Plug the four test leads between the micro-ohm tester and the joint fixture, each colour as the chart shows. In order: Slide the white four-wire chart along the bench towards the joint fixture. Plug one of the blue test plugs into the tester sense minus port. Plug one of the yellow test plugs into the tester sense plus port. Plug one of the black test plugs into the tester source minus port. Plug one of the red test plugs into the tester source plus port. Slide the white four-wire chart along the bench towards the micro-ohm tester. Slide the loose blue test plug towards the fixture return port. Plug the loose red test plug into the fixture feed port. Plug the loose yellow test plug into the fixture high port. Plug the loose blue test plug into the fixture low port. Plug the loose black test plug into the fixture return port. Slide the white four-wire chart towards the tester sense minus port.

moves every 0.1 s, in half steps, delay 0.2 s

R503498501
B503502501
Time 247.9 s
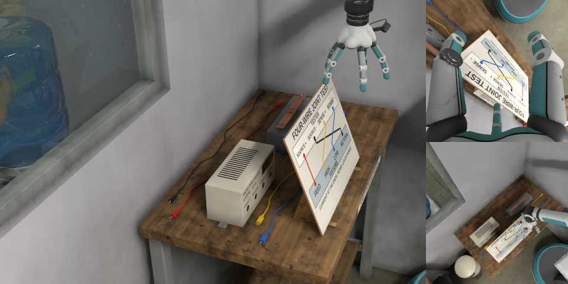C531 R590686639500600500449500414158t500410647i585472647m553573647r447573647l415472647e682580630

B511508504
B522516507
B532524510
B540530513
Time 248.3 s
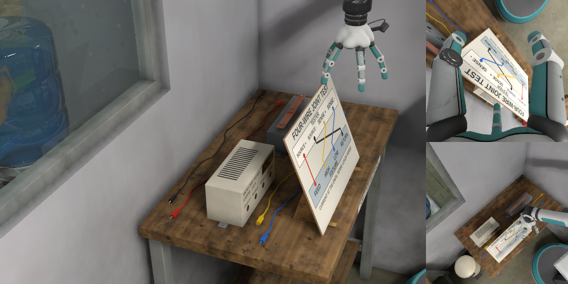C531 R588686637500600500450500414158t500410647i585472647m553573647r447573647l415472647e680580630

B545534515
B547535516
B546535516
B542532515
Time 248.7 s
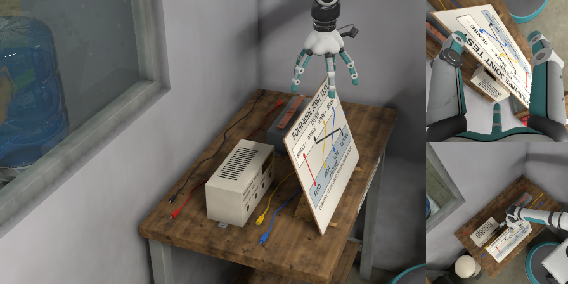C531 R564686629500600500453500412158t500410647i585472647m553573647r447573647l415472647e659580626

B537528513
B529521510
B519514506
B508506503
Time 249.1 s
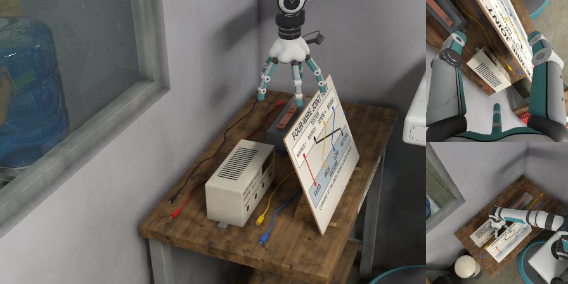C531 R541686620500600500457500410158t500410647i585472647m553573647r447573647l415472647e636580620

hold
hold
hold
hold
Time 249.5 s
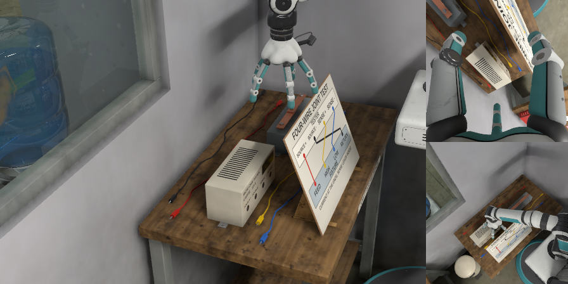C531 R538686618500600500458500409158t500410647i585472647m553573647r447573647l415472647e630580619

hold
hold
hold
R507498502500506500500t500501500i499501500m499499500r501499500l501500500
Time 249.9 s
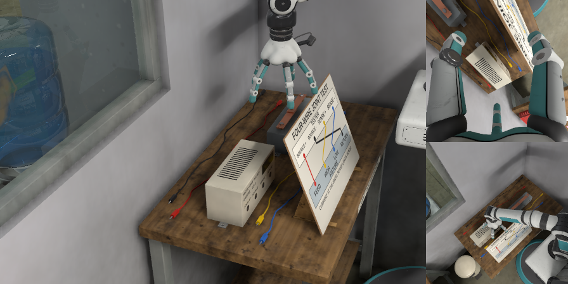C531 R537686618500600500458500409158t500410647i585472647m553573647r447573647l415472647e630580619

R509500501500514500500t500505500i495502500m497496500r503496500l505502500
R511500502500520500500t500508500i492502500m495494500r505494500l508503500
R513500501500524500500t500510500i491503500m494492500r506492500l509503500
R518500502500528500500t500510500i491503500m494492500r506492500l509503500
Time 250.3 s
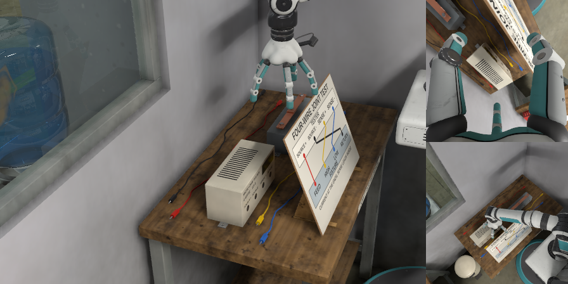C531 R538686618500600500452500413157t500414647i582474647m551570647r449570647l418473647e630580619

R518500502500532500500t500508500i490503500m494491500r506491500l510503500
R518502502501534502500t500506500i490503500m494491500r506491500l510503500
R520502501501534502500t500505500i490503500m494491500r506491500l510503500
R520500501498534501500t500506500i490503500m494491500r506491500l510503500
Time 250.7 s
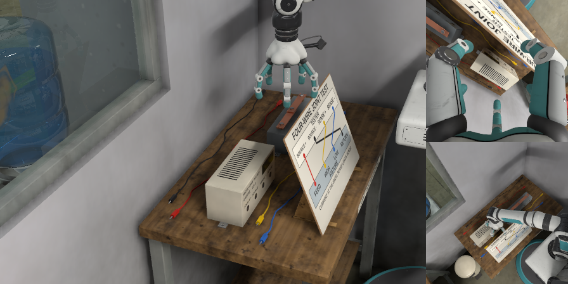C531 R541687618500600500433500426132t500426647i570477647m543560647r457560647l430477647e632579619

R520502503498534501500t500507500i490503500m494491500r506491500l510503500
R519502503500536500500t500508500i490504500m493491500r507491500l510504500
R518500502500536500500t500508500i489504500m493491500r507491500l511504500
R520502501500534500500t500508500i489504500m493491500r507491500l511504500
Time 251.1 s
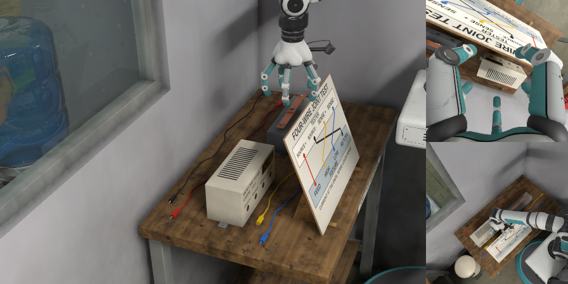C531 R545688618499600500416499446109t500433647i558481647m536549647r464549647l442481647e636578619

R520502501500534500500t500508500i489503500m493491500r507491500l511503500
R518502502500536500500t500508500i489503500m493490500r507490500l511503500
R516502502500536500500t500509500i489504500m493490500r507490500l511503500
R518502502498534501500t500510500i488504500m493490500r507490500l512504500
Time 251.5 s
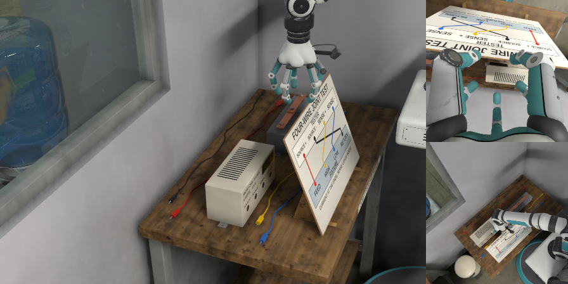C531 R549688618500600500405500470085t500443647i546485647m528538647r472538647l454485647e639578619

R518502502498534501500t500511500i488504500m493490500r507490500l512504500
R519502503500536500500t500511499i494502499m496495499r504495499l506502499
R518504502500536500500t500511499i494502499m497495499r503495499l506502499
R518504502500534500500t500511500
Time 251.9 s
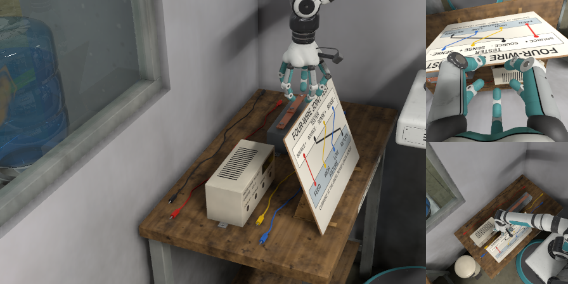C531 R552689618499600500400499501055t500457647i531490647m519526647r481526647l469490647e642577619

R516504502500534500500t500503500i498500500m499499500r501499500l501501500
R513504501500532500500t500506498i489503496m493490496r507490496l511504496
R511504502500528500500t500501500i499500500m499500500r501500500l501500500
R507504502500522500500t500504501
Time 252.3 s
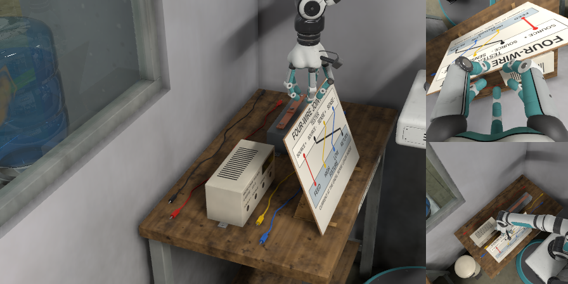C531 R555691618499600500403499523046t500466647i528491646m517524646r482524646l471491646e644577619

R505504502500518500500i504499502
R504504500500514500500t500504498i495502498m497496498r503496498l505502498
R504502500499510498500t500502500i501500501m501501501r499501501l499500501
Rm501501501r499501501
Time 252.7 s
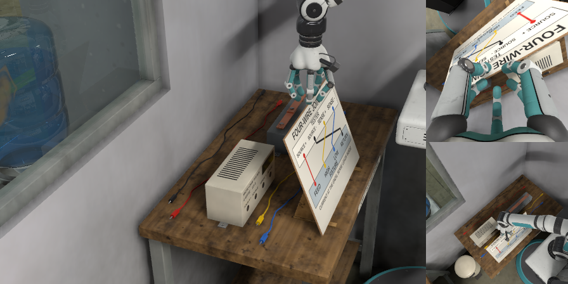C531 R556692618499600500408499540041t500470647i526491646m516522646r484522646l474491646e644577619

R501500504500502500500
hold
Ri501500500
hold
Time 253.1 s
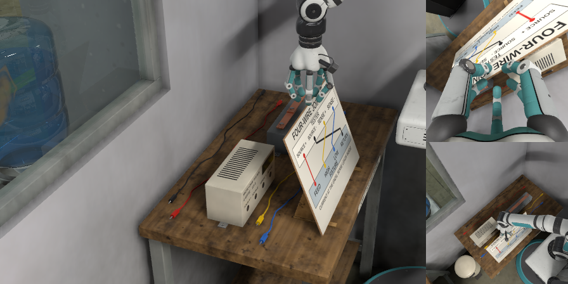C531 R556692619500600500409500542041t500471647i527491647m516523647r484523647l473491647e644577619

hold
R504498500
R504496500
hold
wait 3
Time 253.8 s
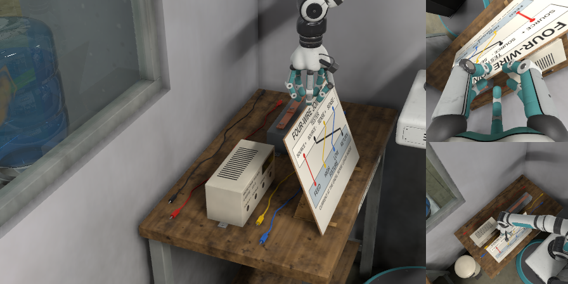C531 R557692618500600500409500542041t500471647i528491647m517523647r483523647l473491647e644577619

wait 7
R509508507t500497500i502499500m502502500r498502500l498499500
R515516511498500501500t500494500i505498500m504505500r496505500l494498500
R516522513t500492500i507498500m505506500r495506500l493498500
R515524511i506498500m504505500r496505500l494498500
R512530508
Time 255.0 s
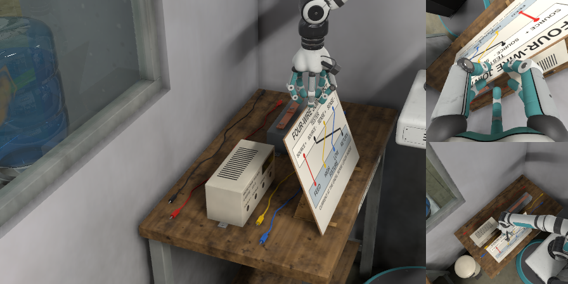C531 R558694620500600499409500542049t500467647i530490647m519526647r481526647l469490647e644577619

R504532505t500503500i497501500m498498500r502498500l503501500
R501530502t500506500i495502500m497496500r503496500l505502500
R503524501t500506500r503496500l505502500
R503512501t500506500i495502500m497496500r503496500l506502500
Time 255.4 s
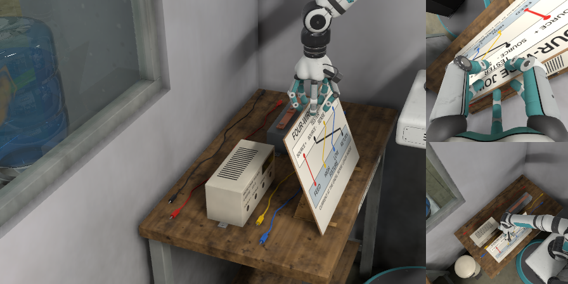C531 R560701621500600499409500542055t500465647i533489647m521528647r479528647l467489647e642577619

Rt500506500i495501500m497496500r503496500l506502500
Rt500506500i495501500m497496500r503496500l506502500
Rt500506500i494502500m497496500r503496500l506502500
Rt500506500i495502500m497496500r503496500l506502500
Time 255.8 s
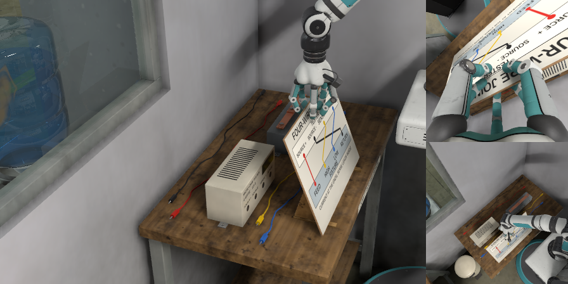C531 R560704621500600500409500542041t500473647i527491647m517524647r483524647l473491647e640578619

Rt500506500i494502500m497496500r503496500l506502500
Rt500506500i494502500m497496500r503496500l506502499
Rt500506500i494502500m497495500r503495500l507503499
Rt500506499i494502499m497495499r503495499l506503499
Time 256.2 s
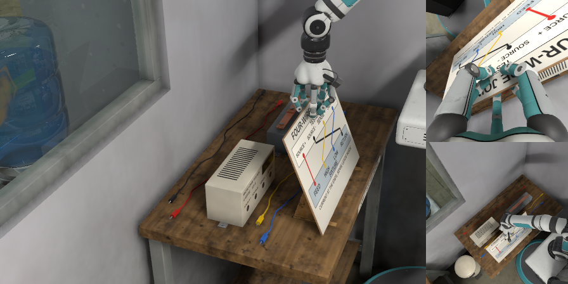C531 R560704621500600500409500542029t500480647i521493647m514519647r486519647l479493648e640578619

Rt500506499i494502499m497495499r503495499l505502499
Rt500506500i494502500m497496500r503496500l505502500
Ri495502500m499500500r501500500l505503500
Rt500505500i494503499m500501499r500501499l505503499
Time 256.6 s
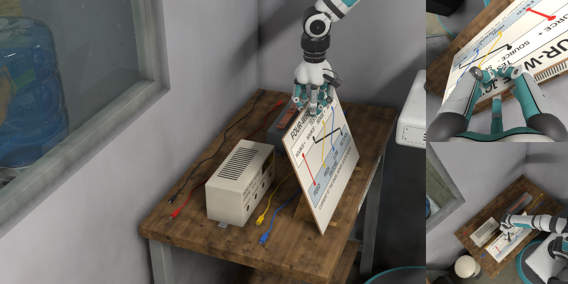C531 R560704621500600500409500542016t500488647i515494647m511515647r489515647l486494647e640578619

Rt500506500i493504499l507503499
Rt500506499i493503498l507503498
Ri491503501m500499500r500499500l508503501
Rt500504498i491503500m499497499r501497499l509503500
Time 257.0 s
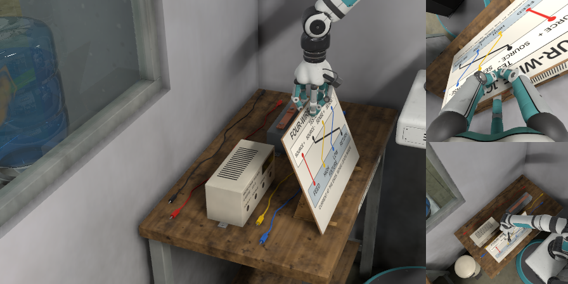C531 R560704621500600499409500542017t500492648i512496649m511517647r489517647l488496649e640578619

Rt500506496i492502494m497494497r503494497l508502494
Ri492502492
hold
R503498503i493503494
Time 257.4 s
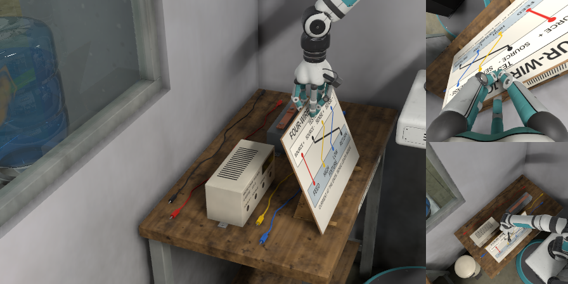C531 R560704621500600499409500542017t500492648i510497651m511518647r489518647l490497650e640578619

R510498509501496502500l507502496
R517498517501494502500t500504498
R525498525500492500500i493502496l506503497
R531498531500488500500t500504498l506503496
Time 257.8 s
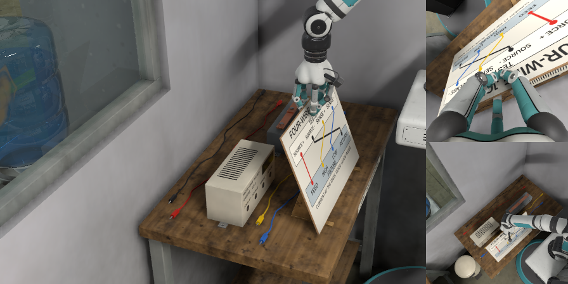C531 R561704622500600500408500540015t500494647i511498648m510518647r489517647l489497648e641577619

R536500537500488500500
R542500546502488499500l505503496
R544500558503488501500
R545498566501490502500i494501497l505504497
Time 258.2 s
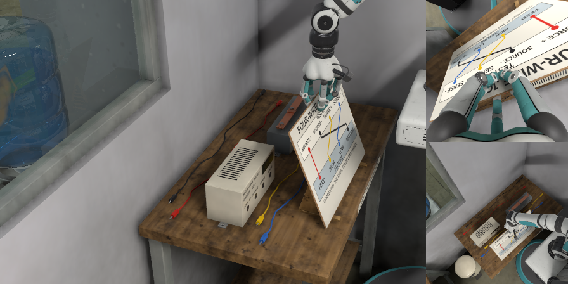C531 R568704629500600499406500533015t500494647i511499648m510518647r489516647l489496648e645577620

R546498572500494500500t500503498l505504497
R543500576
R539500577l504504497
R537500578t500503498i494501496
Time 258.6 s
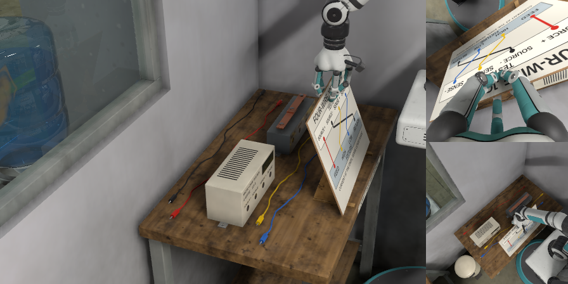C531 R577704643500600499404500528015t500494646i511499648m510518647r489516647l489496647e652577619

R537500578
R537500578i495501497
R536500576i495501497l503504498
R534500575
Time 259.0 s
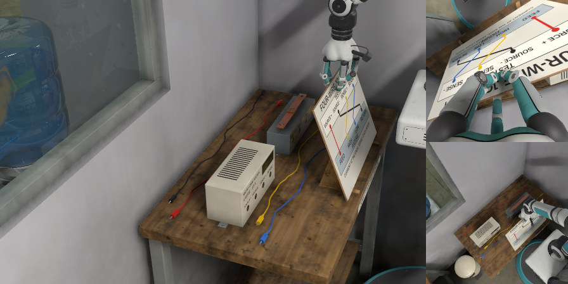C531 R585704660500600499404500528015t500494646i511499647m510519647r489516646l489496647e653577619

R530500566t500502498
R526500556
R523500547l502505498
R518500540
